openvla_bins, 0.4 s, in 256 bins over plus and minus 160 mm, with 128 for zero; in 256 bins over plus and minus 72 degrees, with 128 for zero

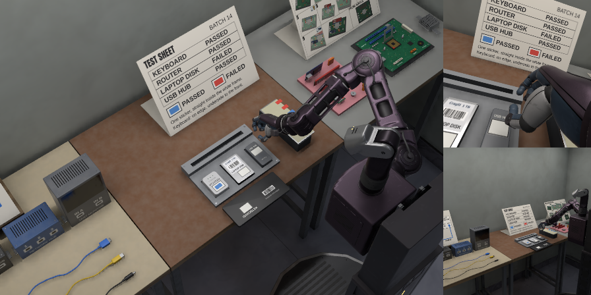R 118 -43 1900, -43 61 67, -44 -79 43, 10, tips 14 24 91, 15 55 91, 6 37 62, -8 34 55, -18 33 50. Base. Camera 2430, -2 -57 -82

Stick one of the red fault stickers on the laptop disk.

165 89 152 93 161 159 30 128 128 128 128 128 128 128 128 128 128 128 128 128 128 128 128 128 128
